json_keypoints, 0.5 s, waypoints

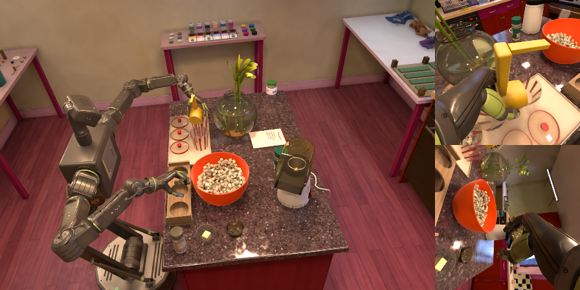R 471 -234 1198, 71 -7 -70, 34 91 25, 42, tips 15 19 124, 24 75 125, 6 76 125, -10 40 66, -21 39 59. L 492 405 1100, -18 -45 -88, -98 19 10, 68, tips 16 -7 125, 21 -89 126, 4 -90 126, -13 -91 121, -28 -85 109. Base. Camera 671 -1177 2267, -3 75 -66, 100 -2 -7
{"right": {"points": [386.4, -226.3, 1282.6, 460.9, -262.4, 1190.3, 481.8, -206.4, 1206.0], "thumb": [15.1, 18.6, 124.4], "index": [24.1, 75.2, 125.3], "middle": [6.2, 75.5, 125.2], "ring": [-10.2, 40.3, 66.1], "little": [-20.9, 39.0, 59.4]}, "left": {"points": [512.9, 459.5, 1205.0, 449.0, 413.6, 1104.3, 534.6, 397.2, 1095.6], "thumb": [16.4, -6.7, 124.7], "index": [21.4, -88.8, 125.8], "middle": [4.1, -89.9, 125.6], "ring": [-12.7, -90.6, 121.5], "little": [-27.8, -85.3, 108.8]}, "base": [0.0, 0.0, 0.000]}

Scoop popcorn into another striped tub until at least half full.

{"right": {"points": [386.6, -226.3, 1282.6, 460.9, -262.5, 1190.2, 482.0, -206.2, 1206.0], "thumb": [15.2, 18.0, 124.4], "index": [24.1, 75.0, 125.3], "ring": [-10.4, 40.4, 65.7], "little": [-21.2, 39.0, 59.6]}, "left": {"points": [518.8, 509.9, 1176.3, 460.1, 427.7, 1102.0, 531.3, 414.4, 1096.0], "thumb": [16.8, -37.6, 120.7], "index": [20.9, -71.9, 125.4], "middle": [4.3, -80.1, 124.6], "ring": [-12.1, -86.5, 121.6], "little": [-27.9, -85.3, 108.8]}, "base": [0.1, 0.1, 0.000]}
